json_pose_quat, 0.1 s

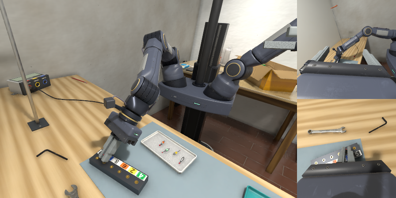R 776 -40 48, 62 -17 -77, -26 -97 0, 6. L 456 280 388, 27 -96 -7, -92 -23 -32, 110. Camera 994 225 405, -77 -46 -45, -54 84 7
{"right": {"position": [0.776, -0.040, 0.048], "rotation": [0.045, 0.932, -0.121, 0.339], "gripper": 0.006}, "left": {"position": [0.456, 0.280, 0.388], "rotation": [0.319, 0.503, -0.530, 0.603], "gripper": 0.110}}

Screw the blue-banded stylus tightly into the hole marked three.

{"right": {"position": [0.778, -0.039, 0.048], "rotation": [0.087, 0.908, -0.239, 0.332]}, "left": {"position": [0.457, 0.280, 0.388], "rotation": [0.319, 0.503, -0.531, 0.603]}}
